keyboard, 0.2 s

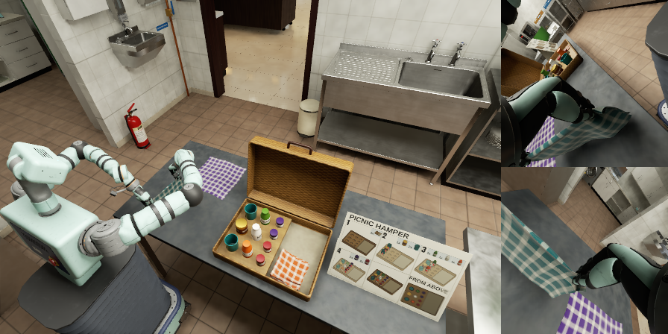R -438 1011 970, 1 100 -1, -84 2 55, 0, tips 14 31 106, 18 41 105, 6 39 106. L -541 1010 783, 1 100 0, -91 1 41, 0, tips 12 -32 105, 18 -40 105, 2 -38 105. Base. Camera 1944, -3 70 71, 100 5 0

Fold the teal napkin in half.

R> a12 f9 w7 l1 L> a13 f9 w6 l1
